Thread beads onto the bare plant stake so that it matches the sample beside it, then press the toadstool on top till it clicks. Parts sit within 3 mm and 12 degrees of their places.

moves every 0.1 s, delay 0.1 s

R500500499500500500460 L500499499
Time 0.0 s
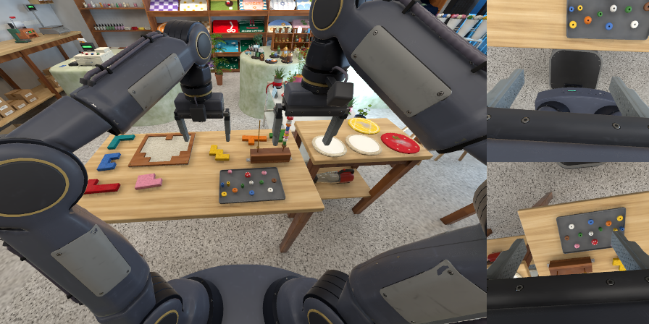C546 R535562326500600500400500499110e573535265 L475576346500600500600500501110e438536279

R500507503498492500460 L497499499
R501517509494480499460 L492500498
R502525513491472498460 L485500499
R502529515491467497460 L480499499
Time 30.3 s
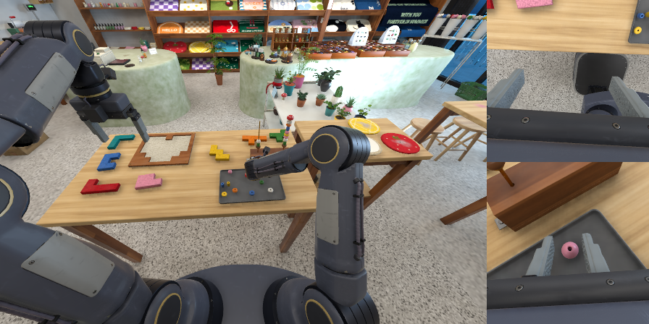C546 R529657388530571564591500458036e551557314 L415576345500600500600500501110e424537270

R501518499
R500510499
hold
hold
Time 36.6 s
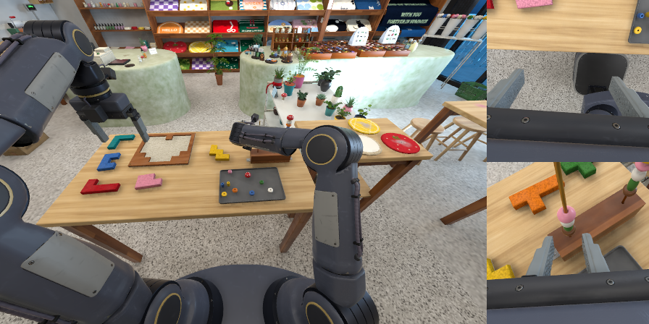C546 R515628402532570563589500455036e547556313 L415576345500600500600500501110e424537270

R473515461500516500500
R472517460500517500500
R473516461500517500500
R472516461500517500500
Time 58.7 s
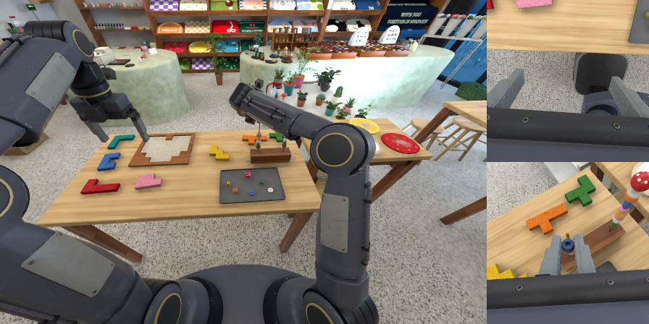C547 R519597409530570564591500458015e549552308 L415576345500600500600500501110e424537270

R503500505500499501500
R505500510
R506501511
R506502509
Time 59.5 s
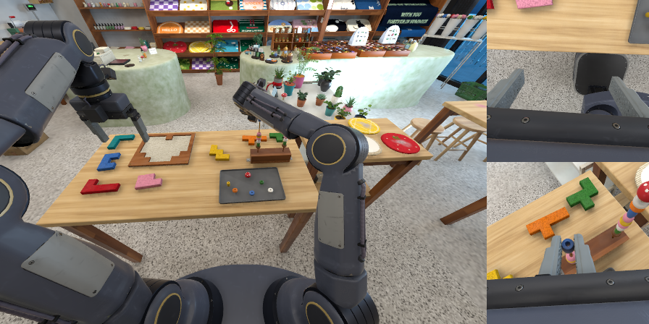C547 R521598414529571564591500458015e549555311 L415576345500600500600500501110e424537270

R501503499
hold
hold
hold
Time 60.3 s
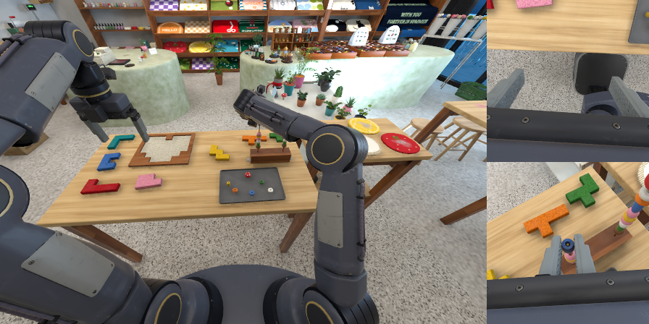C547 R521604414529571564591500458015e549555312 L415576345500600500600500501110e424537270

R502524499
R501517499499500500514
R501508499499500500512
R501501499500500500500
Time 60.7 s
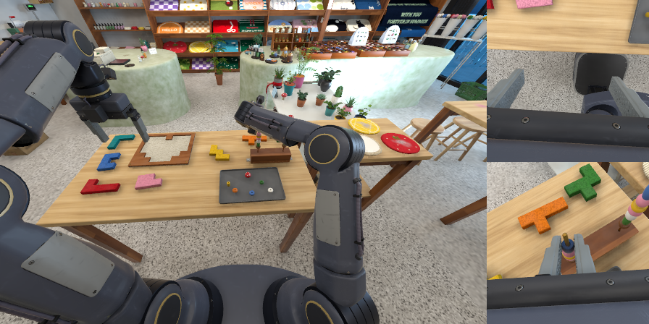C547 R522614414529571564591500458015e549557314 L415576345500600500600500501110e424537270

hold
hold
hold
hold
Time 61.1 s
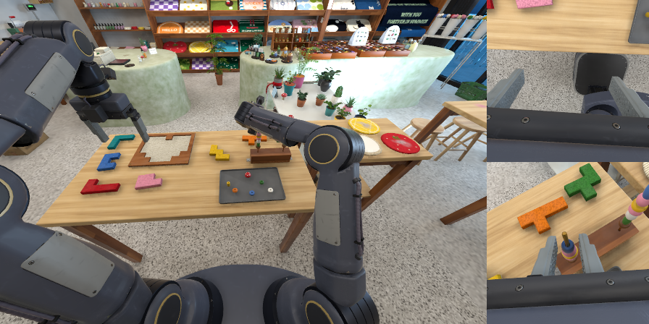C547 R522614414529571564591500458027e549557314 L415576345500600500600500501110e424537270

hold
R494500484
R486502468500500500509
R480508458
R479518456e496490488
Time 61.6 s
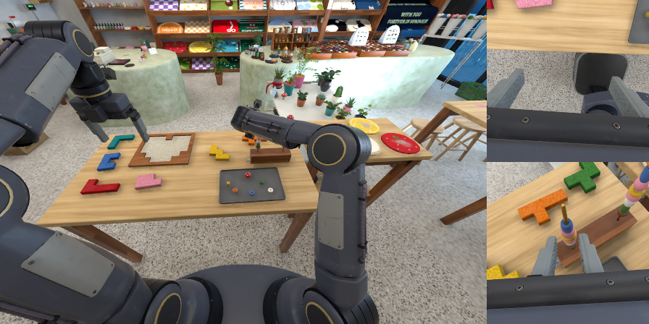C547 R518615406529571564591500459027e549554310 L415576345500600500600500501110e424537270

R478526458
R478529460
R478530459
R478531459
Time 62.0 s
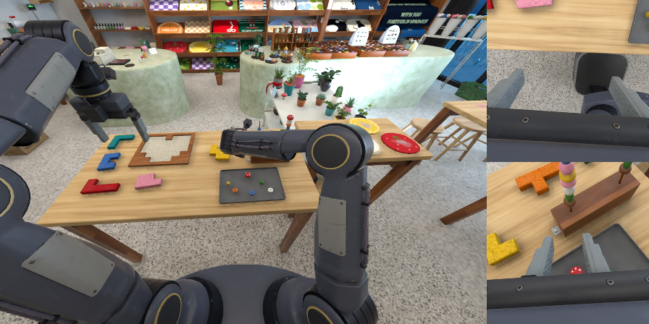C547 R508627388529571564591500459036e546550306 L415576345500600500600500501110e424537270

R478531460
R478532461
R479535462
R482536465
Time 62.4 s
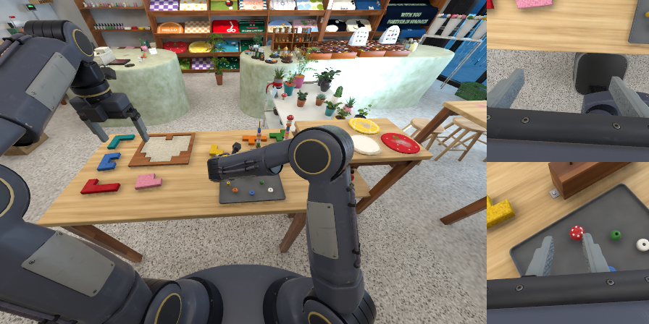C546 R498640371529571564591500459036e537550305 L415576345500600500600500501110e425537270

R487533473
R491529482
R496517491
hold
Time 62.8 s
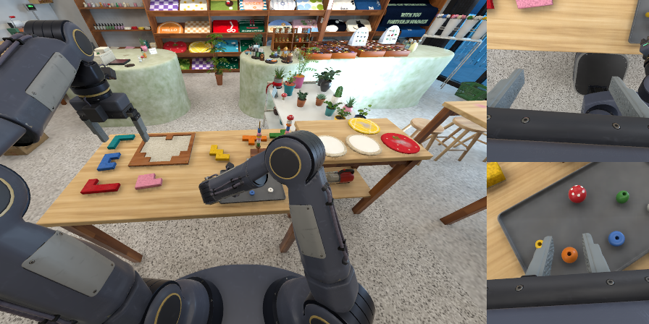C546 R493654362530571564591500458036e527555306 L415576345500600500600500501110e425537270

hold
hold
R501509500e498507507
R501518499
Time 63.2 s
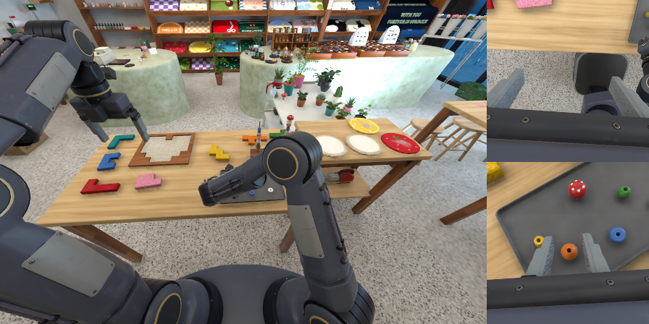C546 R492655361529571564591500458036e526555306 L415576345500600500600500501110e425537270

R501521499
R501518499
R501510499
hold
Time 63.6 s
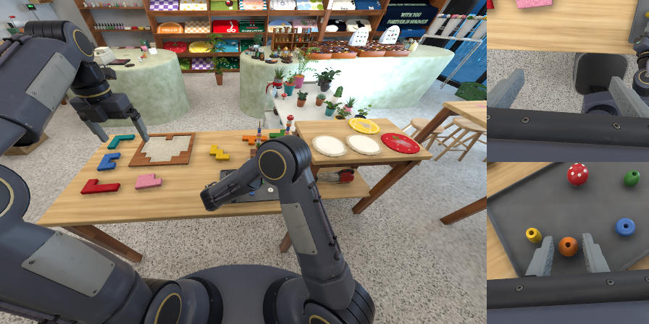C546 R492663361529571564591500458036e523560310 L415576345500600500600500501110e425537270

hold
R501499499500500500483
hold
hold
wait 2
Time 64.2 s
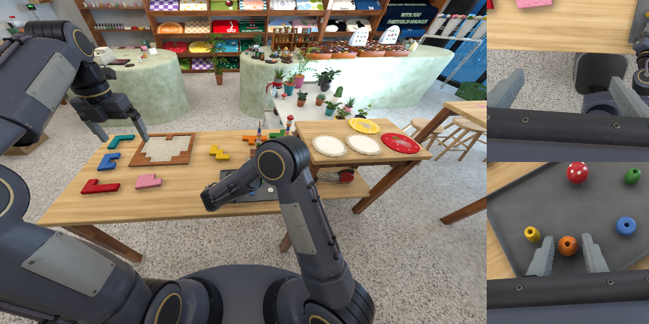C546 R492664361529571564591500458028e522561310 L415576345500600500600500501110e425537270

hold
hold
R501499500500500500492
hold
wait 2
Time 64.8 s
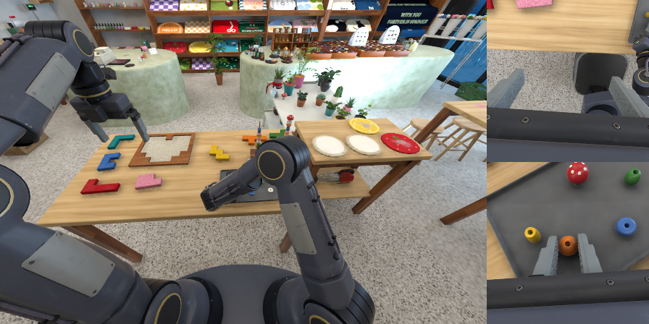C546 R493664361529571564591500458025e522561310 L415576345500600500600500501110e425537270

R501483499
R502465501
R506455508
R511452517
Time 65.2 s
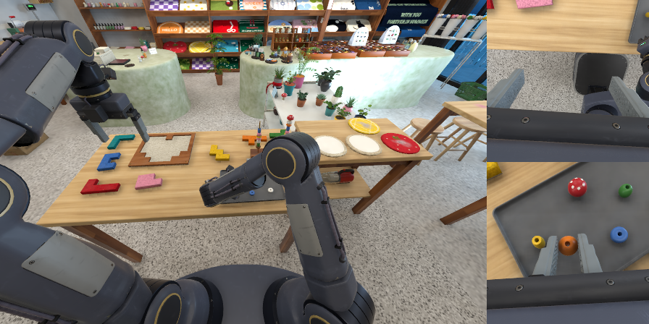C546 R493654362529571564591500459025e525557308 L415576345500600500600500501110e425537270

R516455526
R519458531
R520459533
R520459534
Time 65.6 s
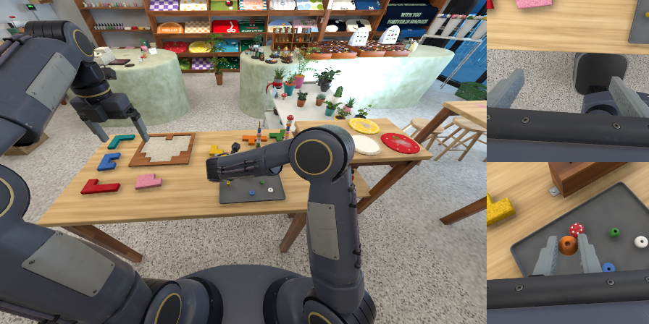C546 R500635374529571564591500458025e537550304 L415576345500600500600500501110e425537270

R520460533501500500500
R520459534
R520460533
R520459534
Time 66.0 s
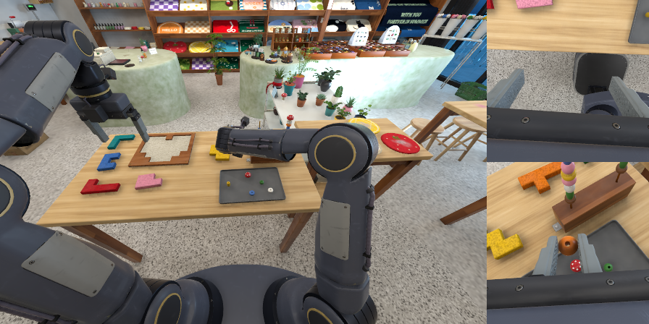C546 R507621387530571564591500458025e545548303 L415576345500600500600500501110e424537270

R521459534
R519462532
R516469528
R513478522
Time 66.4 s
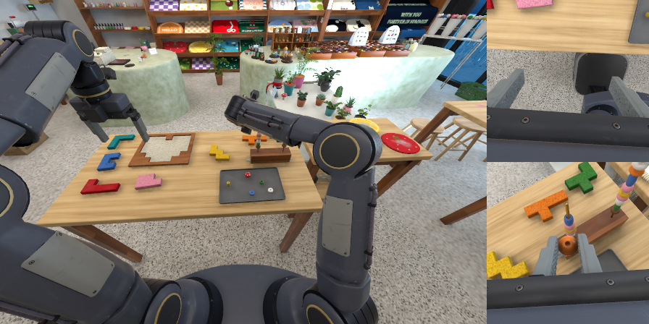C547 R516602403530571564591500458025e549549305 L415576345500600500600500501110e424537270

R507489512
R503495504
R501499499
hold
hold
